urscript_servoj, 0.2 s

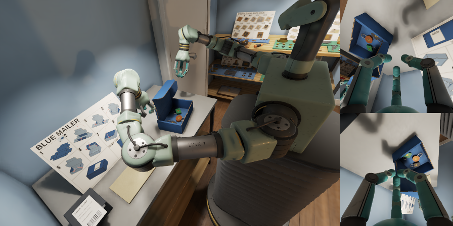R joints 89 37 -63 82 138 -122 -30, 572 -183 217, 7 34 -94, -50 83 26, 5, tips 0 -11 147, 9 5 146, -9 5 147. L joints 90 41 -69 91 131 -110 -13, 567 183 201, 16 -32 -93, 17 94 -29, 26, tips 0 21 146, 18 -11 147, -18 -10 147. Torso joints 341. Base. Camera 94 581 677, 48 -59 -65, -84 -53 -13
servoj([1.5544, 0.6466, -1.1049, 1.4388, 2.4160, -2.1288, -0.5230]) # right
rq_move(246) # right
set_thumb([0.000, -0.011, 0.147]) # right
set_index([0.009, 0.005, 0.146]) # right
set_middle([-0.009, 0.005, 0.147]) # right
servoj([1.5699, 0.7242, -1.2070, 1.5866, 2.2807, -1.9186, -0.2223]) # left
rq_move(209) # left
set_thumb([0.000, 0.021, 0.146]) # left
set_index([0.018, -0.011, 0.147]) # left
set_middle([-0.018, -0.010, 0.147]) # left
set_torso([0.341])
set_base([0.000, 0.000, 0.0000])

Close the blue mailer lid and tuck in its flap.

servoj([1.5450, 0.5036, -1.0848, 1.1181, 2.3623, -2.1586, -0.6873]) # right
rq_move(245) # right
set_middle([-0.008, 0.005, 0.147]) # right
servoj([1.5700, 0.7248, -1.2071, 1.5876, 2.2813, -1.9187, -0.2218]) # left
rq_move(208) # left
set_middle([-0.018, -0.009, 0.146]) # left
set_base([0.000, 0.000, -0.0002])
